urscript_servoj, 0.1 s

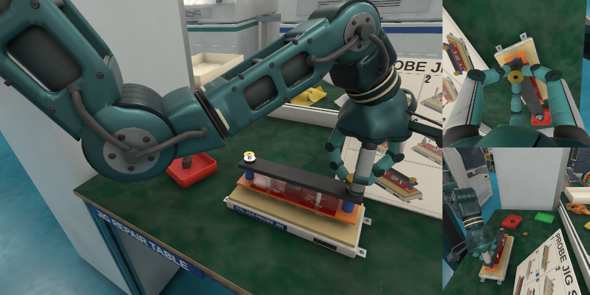R joints 46 17 96 -9 -74 -168, 387 -340 126, 0 0 -100, -52 86 0, 23, tips 0 -20 152, 17 10 152, -18 10 151. Torso joints 765. Base. Camera 9 -303 408, 73 42 -53, 46 -89 -8
servoj([0.8024, 0.3003, 1.6822, -0.1502, -1.2964, -2.9250])
rq_move(215)
set_thumb([0.000, -0.020, 0.152])
set_index([0.017, 0.010, 0.152])
set_middle([-0.018, 0.010, 0.151])
set_torso([0.765])
set_base([0.000, 0.000, 0.0000])

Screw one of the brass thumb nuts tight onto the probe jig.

servoj([0.8025, 0.3007, 1.6781, -0.1505, -1.2920, -2.9244])
rq_move(241)
set_thumb([0.000, -0.009, 0.147])
set_index([0.004, 0.001, 0.145])
set_middle([-0.006, 0.000, 0.144])
set_base([0.000, 0.000, 0.0002])
